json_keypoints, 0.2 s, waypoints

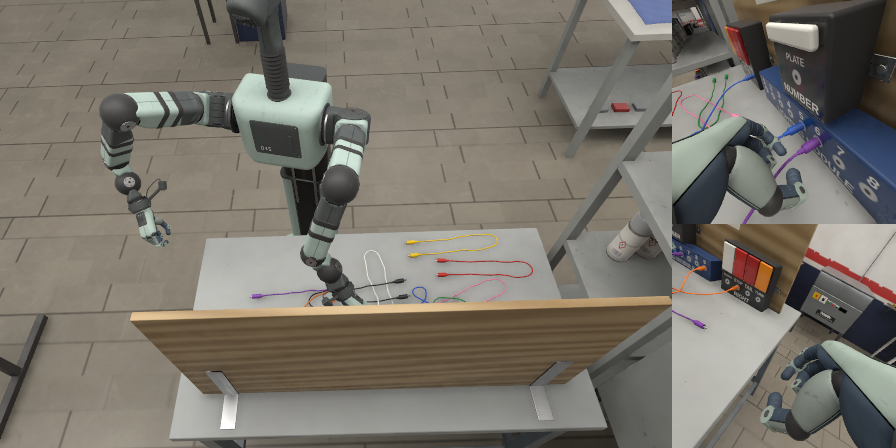R 404 -289 154, -11 41 -91, 97 26 0, 10, tips 14 24 91, 15 55 92, 5 37 63, -9 34 56. L 540 330 77, 58 1 -81, 15 -98 9, 11, tips 15 -23 91, 14 -56 92, 5 -36 62, -8 -34 55. Base. Camera 1007 413 1247, -57 -16 -81, -23 97 -3
{"right": {"points": [416.8, -338.5, 262.7, 389.2, -293.3, 154.0, 417.9, -285.5, 154.0], "thumb": [14.4, 23.5, 90.8], "index": [14.8, 55.1, 91.7], "middle": [5.3, 36.6, 62.6], "ring": [-8.5, 33.9, 55.9]}, "left": {"points": [469.8, 328.8, 174.2, 542.1, 315.4, 78.2, 537.5, 345.6, 75.4], "thumb": [14.8, -22.9, 90.7], "index": [14.5, -56.1, 91.7], "middle": [5.4, -36.4, 62.4], "ring": [-8.5, -34.1, 55.3]}, "base": [0.0, 0.0, 0.000]}

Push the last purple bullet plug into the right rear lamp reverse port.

{"right": {"points": [416.4, -338.7, 262.8, 388.6, -293.4, 154.2, 417.5, -285.6, 154.2], "thumb": [14.4, 22.9, 90.4], "index": [14.8, 55.3, 91.8], "middle": [5.3, 36.4, 63.1], "ring": [-8.5, 33.8, 56.3]}, "left": {"points": [450.2, 285.0, 182.8, 514.7, 253.7, 85.5, 518.7, 282.9, 83.2], "thumb": [15.2, -23.1, 90.4], "index": [14.3, -54.9, 91.7], "middle": [5.4, -36.5, 62.7], "ring": [-8.5, -34.2, 55.4]}, "base": [-0.2, 0.0, 0.000]}
